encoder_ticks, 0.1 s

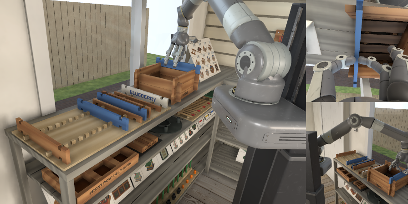R joints 73 49 -16 63 -7 80 -166, 175 -697 170, 4 -3 -100, 59 81 0, 5, tips 0 -16 158, 30 96 175, 0 12 160, -30 96 175. Torso joints 790. Base. Camera 434 618 448, -9 -92 -39, -100 7 6
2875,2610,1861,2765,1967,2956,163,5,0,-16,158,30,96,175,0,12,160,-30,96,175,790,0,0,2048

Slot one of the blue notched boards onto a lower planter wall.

2876,2610,1862,2768,1970,2951,163,0,0,-11,155,30,95,175,0,2,155,-30,95,175,790,0,0,2048
